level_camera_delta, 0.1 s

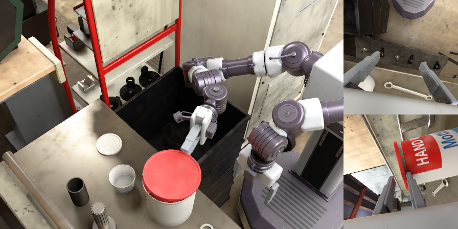R 37 919 576, -44 -2 -90, -1 100 -2, 28. L 236 1018 537, 0 100 0, 69 0 -72, 104. Camera 1093, 0 79 61, 100 -1 0

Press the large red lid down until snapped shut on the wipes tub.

R503501507500500500500 L500500500500500500500
